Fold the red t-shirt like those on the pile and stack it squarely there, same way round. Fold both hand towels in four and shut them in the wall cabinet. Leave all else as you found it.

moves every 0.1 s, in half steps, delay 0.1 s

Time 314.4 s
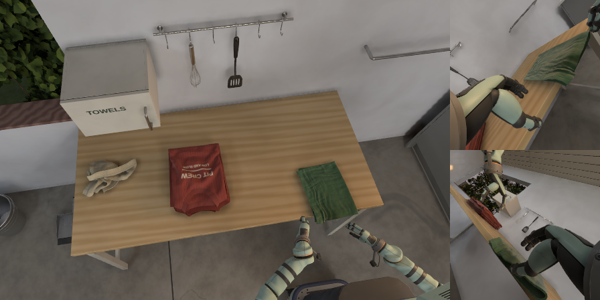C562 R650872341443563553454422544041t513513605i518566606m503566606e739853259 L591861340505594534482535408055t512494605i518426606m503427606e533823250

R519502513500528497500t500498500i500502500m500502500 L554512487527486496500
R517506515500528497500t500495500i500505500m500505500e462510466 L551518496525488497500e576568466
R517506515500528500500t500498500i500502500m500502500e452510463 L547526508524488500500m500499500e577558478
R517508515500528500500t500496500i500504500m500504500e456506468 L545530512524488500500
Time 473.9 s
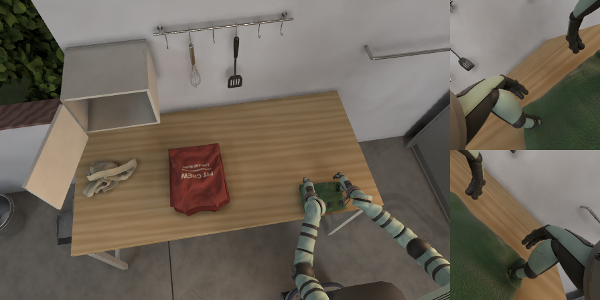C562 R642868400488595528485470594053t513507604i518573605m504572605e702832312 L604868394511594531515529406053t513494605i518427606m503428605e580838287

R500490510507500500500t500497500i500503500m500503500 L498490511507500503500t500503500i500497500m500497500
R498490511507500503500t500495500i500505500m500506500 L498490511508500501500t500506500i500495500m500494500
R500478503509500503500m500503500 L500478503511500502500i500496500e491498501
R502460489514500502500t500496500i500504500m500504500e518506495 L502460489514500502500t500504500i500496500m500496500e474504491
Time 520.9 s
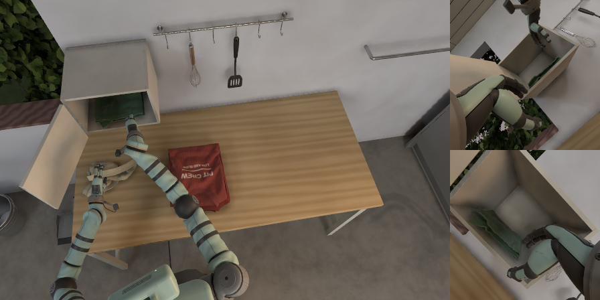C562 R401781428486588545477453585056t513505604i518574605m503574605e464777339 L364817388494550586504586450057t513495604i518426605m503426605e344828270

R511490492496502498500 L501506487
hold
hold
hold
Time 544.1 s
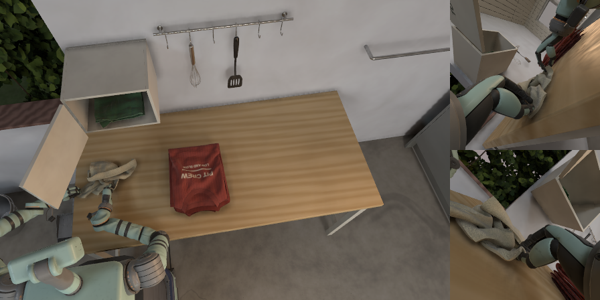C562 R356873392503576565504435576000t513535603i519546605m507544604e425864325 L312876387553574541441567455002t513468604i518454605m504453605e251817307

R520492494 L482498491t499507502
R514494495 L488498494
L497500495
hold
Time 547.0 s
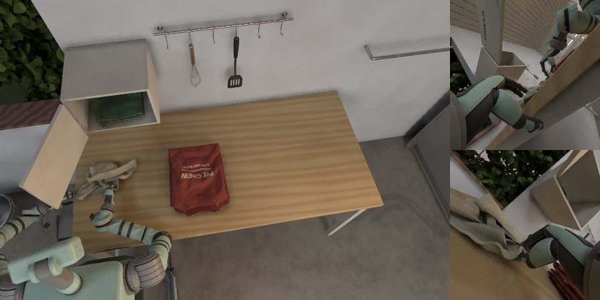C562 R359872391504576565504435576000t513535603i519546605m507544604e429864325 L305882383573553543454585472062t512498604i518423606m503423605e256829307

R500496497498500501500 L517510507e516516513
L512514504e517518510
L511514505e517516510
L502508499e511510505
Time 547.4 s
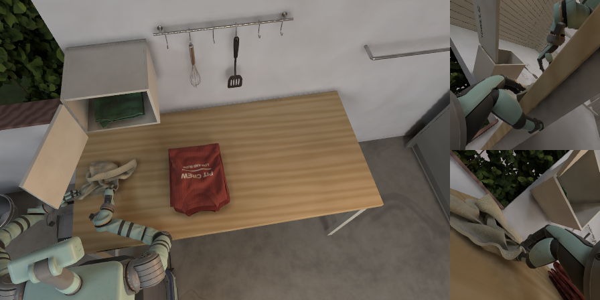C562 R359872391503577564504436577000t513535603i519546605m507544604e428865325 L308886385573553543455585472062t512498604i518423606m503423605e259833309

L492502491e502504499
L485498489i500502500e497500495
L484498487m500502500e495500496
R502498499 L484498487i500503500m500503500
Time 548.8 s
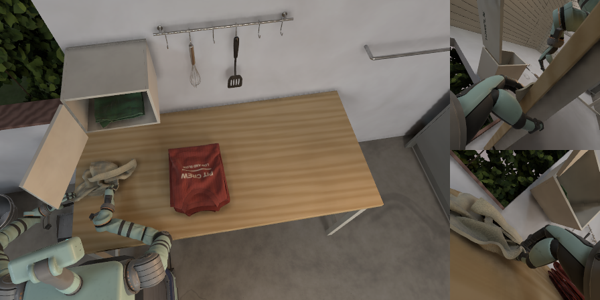C562 R359872391503577564504436577000t513535603i519546605m507544604e428865325 L302886381573551547457586473063t512498604i518423605m503423605e257833305

L507476493t500499500i500502500
L507472493t500490500i500507501m500503500
L505476494t500502499i500501500m500502500
L505484497t500500499
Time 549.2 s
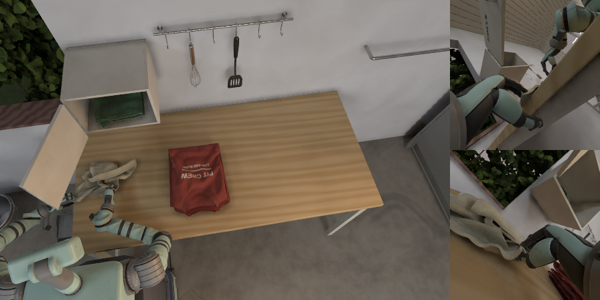C562 R359872391503577564504436577000t513535603i519546605m507544604e428865325 L303883380572550548458586472055t513494605i518427605m503425605e254830303

L506490498t500492499i500507499m500504499
Lt500499500i500501500m500502500
L505494497t500495500i500505500m500505500
L505494497t500496500i500504500m500505500
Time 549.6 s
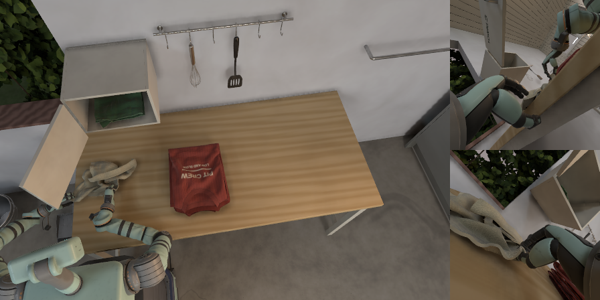C562 R359872391503577564504436577000t513535603i519546605m507544604e428865325 L303881380572550548458586472046t513489604i518432605m503429605e253829303

L505494497t500496500m500509500
L505492497t500496500i500505500m500505500
Lt500496500i500505500m500508500
L506494498i500505500m500505500
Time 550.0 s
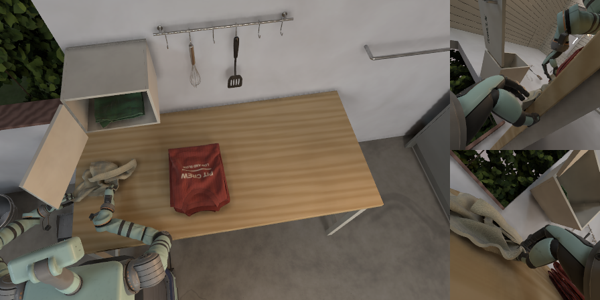C562 R359872391503577564504436577000t513535603i519546605m507544604e428865325 L304880379572550548458586472036t513485604i518437605m503436605e252829302

L506494498t500495500i500505500m500505500
Li500505500m500505500
L502494499t500496500i500504500m500505500
Lt500496500i500503500
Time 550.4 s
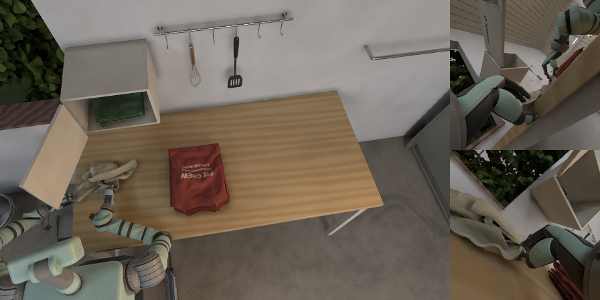C562 R359872391503577564504436577000t513535603i519546605m507544604e428865325 L305880379572550548458586472025t513480604i518443605m503443605e252828302

Lt500496500
Lt500492498i500506498m500502499
Lt500499500i500502500m500501500
L504496499i500501500m500500501
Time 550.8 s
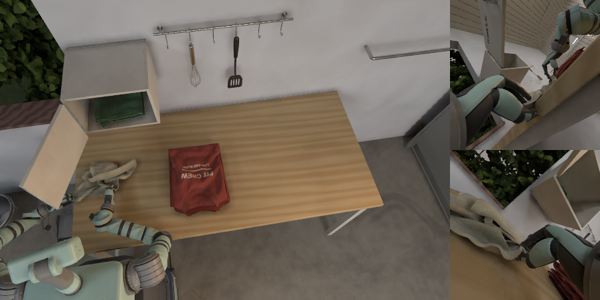C562 R359872391503577564504436577000t513535603i519546605m507544604e428865325 L304879379572550548458586472018t513476604i518446605m503446605e252828302

Lt501491498i500505499m500503500
Lt500500501i500500501m500501500
Lt500495499i500503499m500502499
Lt501489496i499508497m500505498
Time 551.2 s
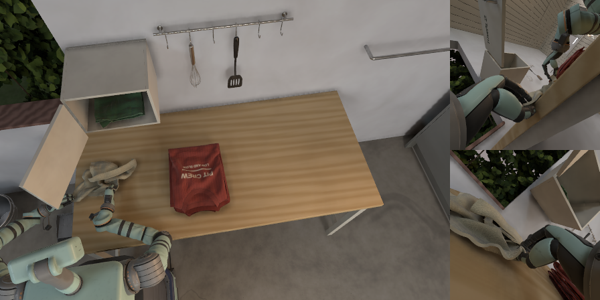C562 R359872391503577564504436577000t513535603i519546605m507544604e428865325 L305879380572550548458586472009t513471603i518451604m503448605e252828302

Lt499500500i500501500m500502500
Lt500499500i500500501m500500501
L503496498t501488496i500508497m500503499
Lt503474487i499518492m500509496
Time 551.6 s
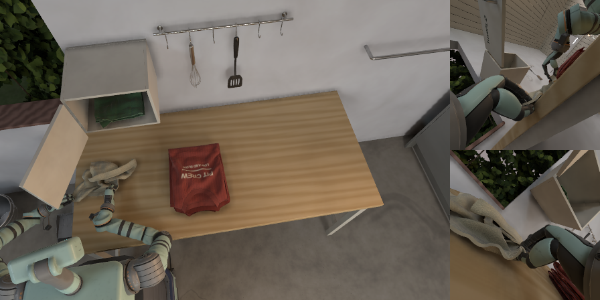C562 R359872391503577564504436577000t513535603i519546605m507544604e428865325 L305879380572550548458586472006t513469603i518452605m503450605e252828302

L502496499t503477489i499516493
Lt502485493i499512495m500505498
L504496499t503482491i499514493m501506497
Lt504478488i499517492m501508497
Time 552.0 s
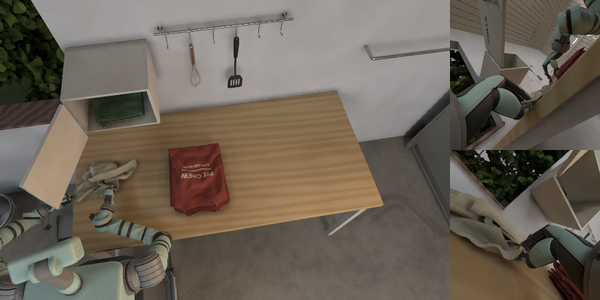C562 R359872391503577564504436577000t513535603i519546605m507544604e428865325 L305879379572550548458587472000t512464602i516454604m503453604e252828302

Lt505474485i500520490m501509496
L504496499
Lt505473484i499521489m501510495
hold
Li499521489
Lt504473484m501510495
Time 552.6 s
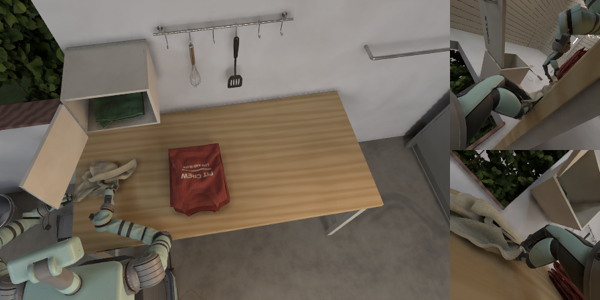C562 R359872391503577564504436577000t513535603i519546605m507544604e428865325 L305879380572550548458587473000t513462602i518456604m503453604e252828302

hold
hold
Lt504473483i498521488m502510495
hold
R503496498
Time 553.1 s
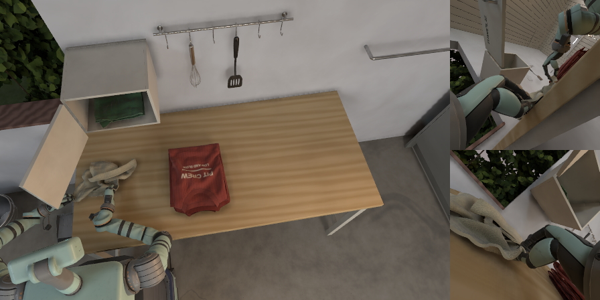C562 R359872391503577564504436577000t513535603i519546605m507544604e428865325 L305879380572550548458587473000t513462602i518455604m504454604e252828302

R508492494501494502500 L505486497496496505500
R512488489500488500500 L507472493491490511500i498521489
R515486487500484500500 L508464490489486515500t504475485i498520490m500510496
R516486484500484500500 L508464487490486514500t503480490i498516493m500507497
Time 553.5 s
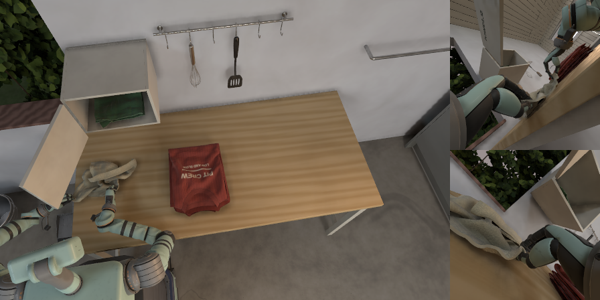C562 R360871389498577564498436577000t513535603i519546605m507544604e434864325 L306875379565558549454582465000t514462602i518456604m504454604e248822298

R518482473502482499500 L509464474492484510500m500507497
R520476459503478500500 L511464460493482507500t501486494i499512495m500505498
R521472454501478502500e560488502 L514464454495480506500i498512495e478476447
R521472454501478502500 L516466453495480506500t501483492i497514494m500506497
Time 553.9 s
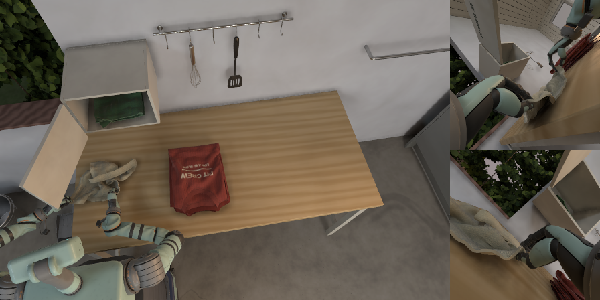C562 R363867383489576564488435575000t513535603i519546605m507545604e442864325 L307868373555564553454577455000t514463603i520456605m503455604e243816291

R521472454503478500500 L515466455493480505500t502479489i496516492m501508496
R521474454503476500500 L515466455495480503500
R521472454503478500500 L517464454495480503500t501487494i498511495m501505498
R521474456503480500500e551474506 L515466455495482503500t501487495
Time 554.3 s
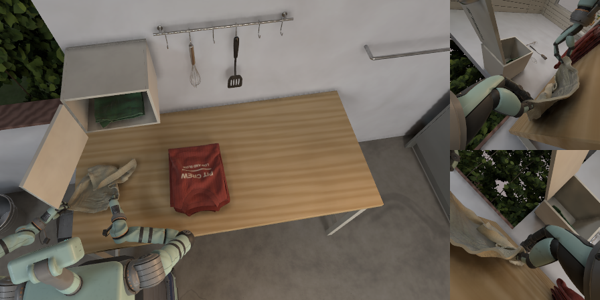C562 R367861373478575562475434571000t513535603i519546605m507545605e455860325 L310862363544569558459573445000t514463603i519456605m504455605e240814278

R514484471501486502500e535478508 L511478470497488502500m500505498
R506492491e512492504
Re501500502
hold
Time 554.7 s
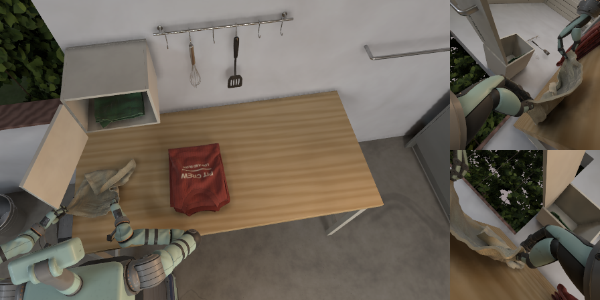C562 R369858368472574561470433568000t513535603i519546605m507545605e462856325 L311858358538571559462571441000t514463603i519455605m503455605e239812272

hold
hold
hold
B495500500
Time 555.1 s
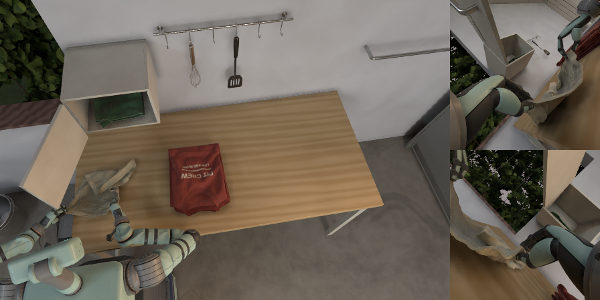C562 R369858368473574561470433568000t513535603i519546605m507545605e462857325 L311858358539570560462571441000t514463603i519455605m503455605e239812272

B485498500
B472497500
B461495500
B451494500
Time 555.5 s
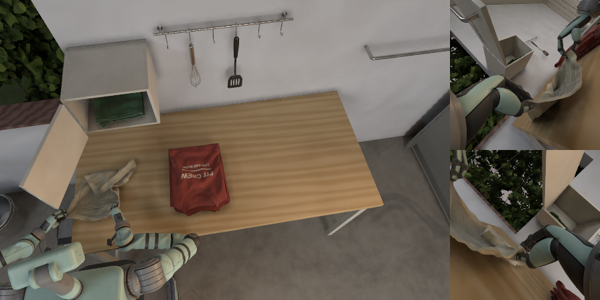C562 R372859358473575561470433568000t513535603i519546605m507545605e465857314 L314859348539571559462571441000t514463603i519455605m503455605e241812261

B444493500
B439493500
B438493500
B440493499
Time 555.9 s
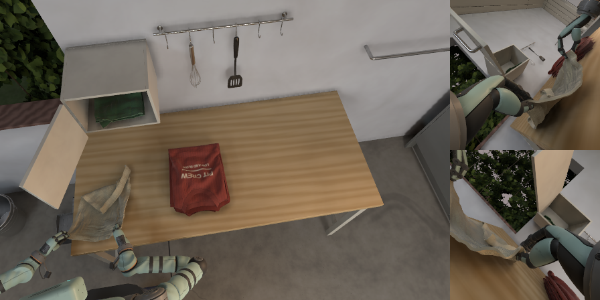C562 R379858335473574561470433568000t513535603i519546605m507545605e470857296 L320858325539570560462571441000t514463603i519455605m503455605e247812242

B443494499
B449494500
L500498500 B459495500
B470496500
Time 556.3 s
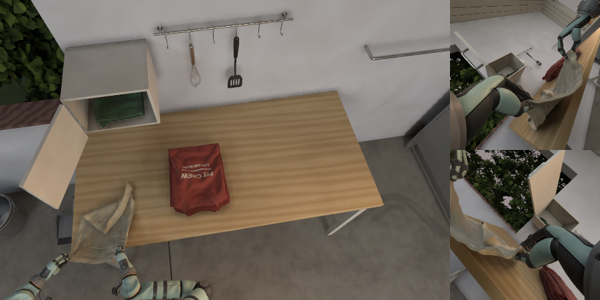C562 R386858309473574561470433568000t513535603i519546605m507545605e478857268 L328858300539570560462571441000t514463603i519455605m503455605e255812215

L499500506498500501500 B482498500
hold
hold
hold
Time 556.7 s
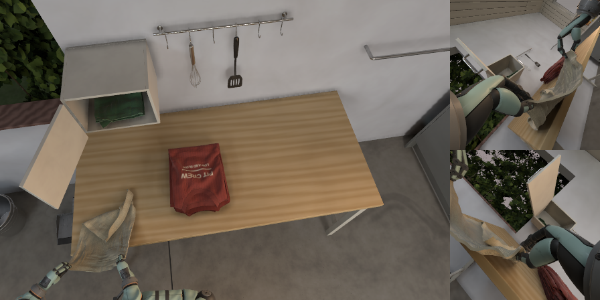C562 R387858306473574561470433568000t513535603i519546605m507545605e480857263 L329858296538571559462571440000t514463603i519455605m503455605e256812210

hold
hold
L504494492
hold
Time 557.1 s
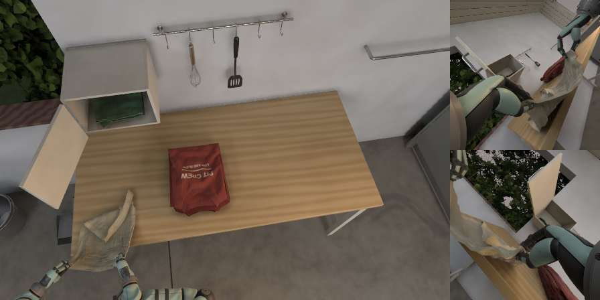C562 R387858306473574561470433568000t513535603i519546605m507545605e479857263 L328858296538571559461571441000t514463603i519455605m503455605e256812210

hold
hold
hold
hold
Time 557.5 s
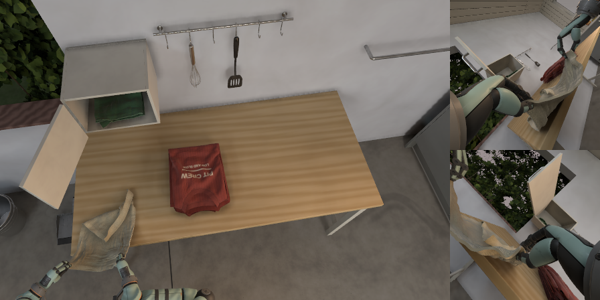C562 R387859306473574561470433568000t513535603i519546605m507545605e479857263 L329858296538571559462570440000t514463603i519455605m503455605e256812210

hold
R502492499e498504490 L502492499
R502484499e493510466 L502484499e502490499
R502474496e491504452 L502472496e502482496
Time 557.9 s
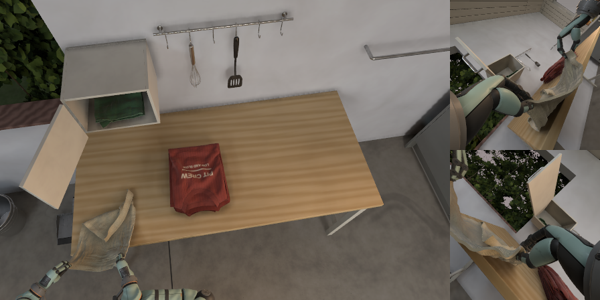C562 R387857306473574561470433568000t513535603i519546605m507545605e479858260 L329857297538571559461571440000t514463603i519455605m503455605e256811210

R502464496e489492452 L502462496e504474495
R502456496503500500500e487482453 L502456496e504468495
R503450498e485478454 L502450499501500502500e504462495
R502448499e481476459 L502446499e502458496
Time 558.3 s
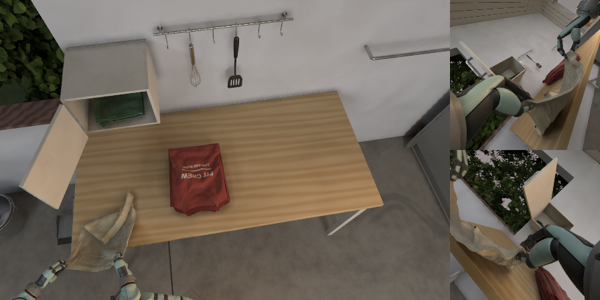C562 R387849306473574562470432567000t513535603i519546605m507545605e477856252 L329849296538571559461571441000t514463603i519455605m503455605e257805209

R502452499e486472469 L502452499500500500500e504460495
R502458499e489468474 L502458499e505466497
R502460499e490466475 L502460499e505466497
R502458499e488466476 L502458499e505464497
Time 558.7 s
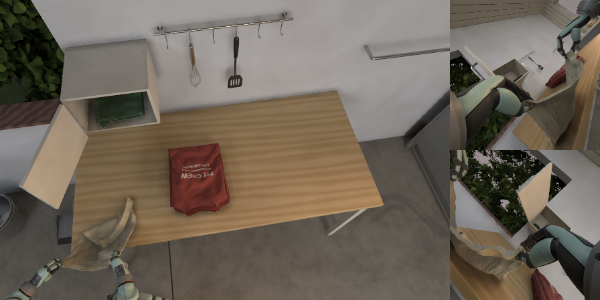C562 R387838306472574562470432567000t513535603i519546605m507545605e473848243 L329838296538571560461571441000t514463603i519455605m503455605e257794207

R503460498e491466477 L502458499e505466497
R502458499e491466480 L502458499e503464498
R502460499e489466481 L502460499e503464498
R502460499e492466481 L503462498e505466497
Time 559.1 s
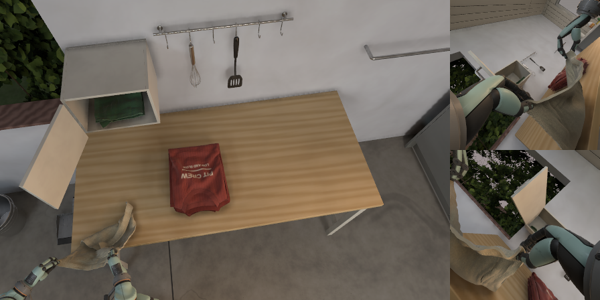C562 R387829306472574562470432567000t513535603i519546605m507545605e470841238 L328829296538571560461571441000t514463603i519455605m503455605e258786206

R503458498e489464481 L503458498e502464496
R503460498e489464481 L502458499e502464496
R502460499e487464482 L500458497e503464498
R502460499e490464482 L500460497e503464498
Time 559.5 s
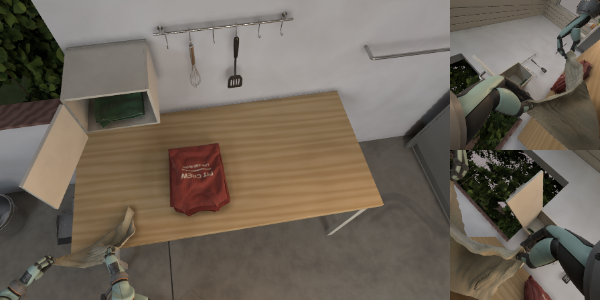C562 R387821306473574562470432567000t513535603i519546605m507545605e468833234 L329820296538571560461571441000t514463603i519455605m503455605e259778205

R503460498e490464482 L502460499e503464498
R503460498e489464484 L503460498e502464499
R502460499e487464485 L503460498e502464499
R502458499e486464483 L502458499e502462499
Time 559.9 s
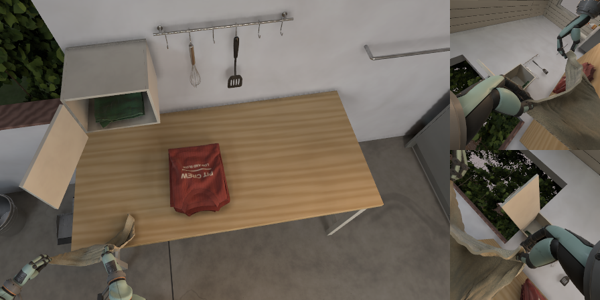C562 R387812306473574562470432567000t513535603i519546605m507545605e466825230 L329812296538571560461571441000t514463603i519455605m503455605e259770205

R503458498498500501500e485464481 L502458499e502462499
R503458498e484464480 L503458498e502462499
R502460496e484464480 L503458498e502462499
R503462498e482466478 L502460499e502462499
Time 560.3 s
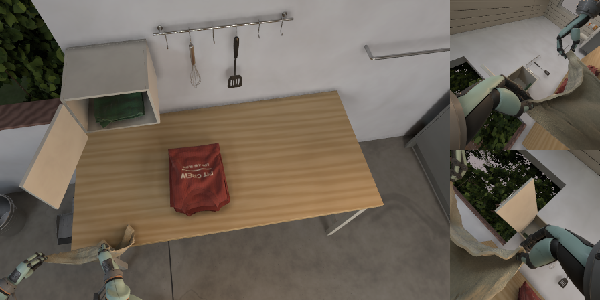C562 R387804306472574561470433568000t513535603i519546605m507545605e462818226 L329803296538571560461571441000t514463603i519455605m503455605e260761205

R502466499e481468477 L502466499e502468499
R502474499e483472475 L503474498e503476498
R503484498e483484475 L503484498
Re486498483
